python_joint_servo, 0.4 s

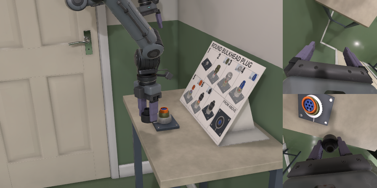R joints -11 53 -42 92 -35 -38 -112, 199 -358 84, 0 0 -100, 26 -97 0, 49. L joints 7 -7 -5 94 49 -93 48, 485 202 277, 16 -15 -98, -99 -5 -16, 94. Torso joints 786. Base. Camera -233 -1335 584, 36 86 -37, 91 -40 -4
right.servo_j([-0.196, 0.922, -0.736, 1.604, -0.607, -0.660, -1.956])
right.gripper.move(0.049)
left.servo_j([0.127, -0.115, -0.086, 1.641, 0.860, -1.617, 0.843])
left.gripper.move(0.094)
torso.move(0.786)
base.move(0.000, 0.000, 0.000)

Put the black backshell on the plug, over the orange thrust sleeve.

right.servo_j([-0.007, 0.915, -0.831, 1.650, -0.775, -0.713, -2.341])
right.gripper.move(0.037)
left.servo_j([0.127, -0.113, -0.088, 1.642, 0.861, -1.619, 0.844])
